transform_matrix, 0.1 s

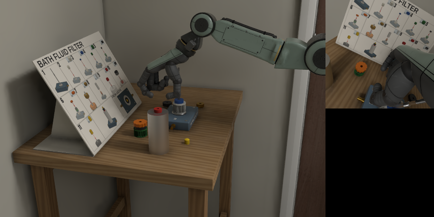R 697 106 97, -2 18 -98, 100 7 -1, 24, tips 22 27 129, 22 86 130, 8 52 89, -13 49 80. Base. Camera 222 1148 522, 38 -85 -37, -92 -40 -2
matrix: -0.069 0.997 -0.018 0.697 0.981 0.071 0.180 0.106 0.181 -0.005 -0.983 0.097; gripper: 0.024; thumb: 0.022 0.027 0.129; index: 0.022 0.086 0.130; middle: 0.008 0.052 0.089; ring: -0.013 0.049 0.080
base: 0.000 0.000 0.000

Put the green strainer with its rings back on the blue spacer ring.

matrix: -0.068 0.998 -0.009 0.697 0.981 0.069 0.179 0.106 0.180 0.003 -0.984 0.088; thumb: 0.023 0.027 0.129; middle: 0.008 0.052 0.090; ring: -0.013 0.049 0.079
base: 0.000 0.000 0.001
